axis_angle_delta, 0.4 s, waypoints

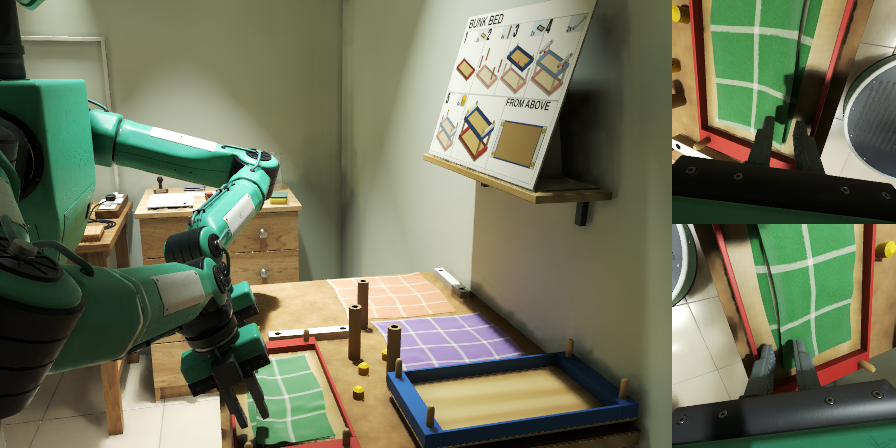R 404 -295 49, 34 0 -94, 94 -1 34, 21. L 405 -122 46, 35 0 -94, -94 2 -35, 22. Base. Camera 361 -998 518, 22 94 -26, 97 -23 0

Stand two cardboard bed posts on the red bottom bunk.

right position: -1.0 0.0 2.7; rotation: 0.06 1.00 0.02 1.9; gripper: 2.5
left position: -1.0 -0.1 2.6; rotation: 0.00 1.00 -0.01 2.1; gripper: 2.6
